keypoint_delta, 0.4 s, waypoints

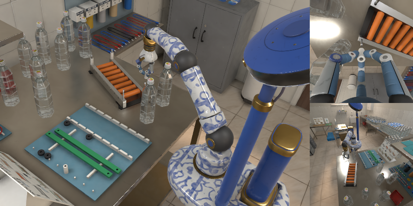R 48 1012 1394, -1 100 0, -43 -1 90, 12, tips 0 -15 146, 13 7 145, -12 7 145. Base. Camera 1200, 6 66 75, 100 -9 0

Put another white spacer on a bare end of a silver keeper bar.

R499510501493500505503500483t500513493i485489490m515491491 B500500500
